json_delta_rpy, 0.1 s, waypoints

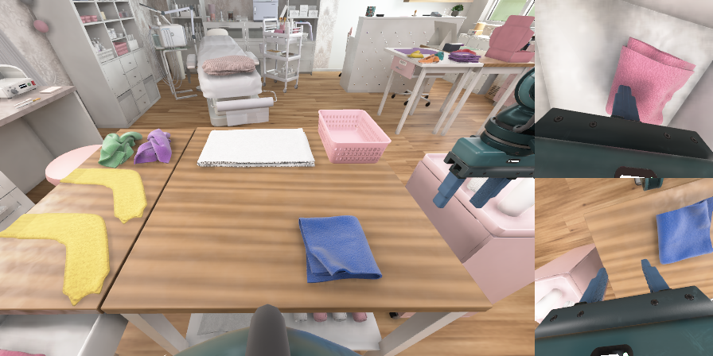R 392 -359 990, 0 0 -100, 1 100 0, 60. L 149 530 692, 1 -1 -100, -1 100 -1, 0. Base. Head 0 40. Camera 114 0 1278, 77 0 -64, 0 -100 0

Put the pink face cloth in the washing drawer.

{"right": {"position": {"x": 0.2, "y": 0.1, "z": -0.2}, "rotation": {"roll": 0.2, "pitch": -0.2, "yaw": 0.2}}, "left": {"position": {"x": 0.2, "y": -1.2, "z": -14.0}, "rotation": {"roll": 0.8, "pitch": 0.4, "yaw": -0.2}}, "base": {"forward": 0.0, "left": 0.1, "turn_left": 0.0}, "head": {"pan": -0.4, "tilt": -0.1}}
